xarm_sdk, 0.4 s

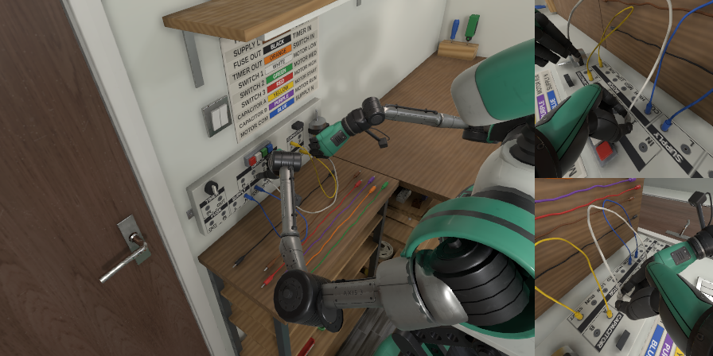R 568 -149 195, 83 -16 -54, -2 95 -30, 1, tips 14 35 125, 16 58 126, 7 45 66, -10 42 58, -21 41 53. L 636 24 173, 82 18 -54, 0 95 32, 1, tips 14 -35 125, 16 -57 126, 7 -45 66, -10 -42 59, -22 -40 53. Base. Camera 26 596 831, 56 -54 -63, -74 -66 -9
right.set_servo_cartesian([567.6, -148.5, 194.7, -150.5, 52.0, -155.0])
right.set_gripper_position(7)
right.move_thumb(14.0, 35.5, 124.8)
right.move_index(15.7, 58.0, 126.5)
right.move_middle(6.6, 44.7, 65.7)
right.move_ring(-9.8, 41.7, 58.2)
right.move_little(-21.4, 40.6, 53.0)
left.set_servo_cartesian([636.0, 23.9, 173.1, 149.5, 50.8, 155.3])
left.set_gripper_position(9)
left.move_thumb(13.9, -35.0, 124.7)
left.move_index(15.7, -57.4, 126.1)
left.move_middle(6.8, -44.7, 65.9)
left.move_ring(-9.8, -42.2, 58.5)
left.move_little(-21.8, -40.4, 53.4)
base.move(0.0, 0.0, 0.0)

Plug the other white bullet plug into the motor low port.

right.set_gripper_position(0)
right.move_thumb(14.0, 44.5, 122.8)
right.move_index(16.8, 50.4, 124.3)
right.move_middle(6.6, 43.7, 66.7)
right.move_ring(-9.8, 41.7, 59.2)
right.move_little(-21.1, 40.6, 53.1)
left.set_servo_cartesian([639.2, 23.8, 173.6, 147.6, 49.8, 153.4])
left.set_gripper_position(0)
left.move_thumb(14.7, -54.2, 117.6)
left.move_index(18.8, -38.3, 119.1)
left.move_middle(6.9, -44.7, 63.9)
left.move_ring(-9.8, -42.1, 56.7)
left.move_little(-21.8, -41.4, 52.4)
